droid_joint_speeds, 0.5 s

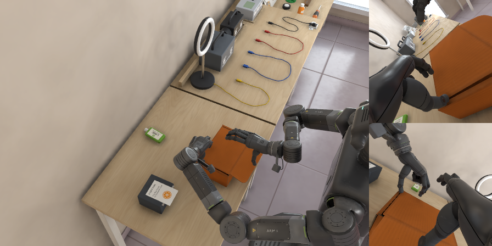R joints 54 21 -74 134 -15 -106 76, 430 -16 163, 56 10 -82, 83 -6 56, 96, tips 15 -35 107, 21 130 107, 4 130 108, -13 131 105, -30 123 86. L joints 66 18 -46 63 95 -76 -66, 574 25 114, 8 -29 -95, 7 96 -28, 56, tips 31 -12 124, 24 -83 125, 6 -84 125, -10 -40 66, -21 -39 59. Torso joints 267. Base. Camera 252 777 1347, 30 -55 -78, -88 -47 -1

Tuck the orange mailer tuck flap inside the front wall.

[0.14, -0.03, 0.26, -0.05, 0.31, -0.10, -0.09, 0.00, 0.000, 0.000, 0.000, 0.000, 0.000, 0.000, 0.000, 0.000, 0.000, 0.000, 0.000, 0.000, 0.000, 0.000, 0.000, 0.31, -0.40, -0.01, -0.67, 0.05, -0.20, -0.34, 0.37, -0.027, -0.014, 0.000, 0.000, 0.000, 0.000, 0.000, 0.000, 0.000, 0.000, 0.000, 0.000, 0.000, 0.000, 0.000, -0.001, 0.000, 0.000, 0.000]
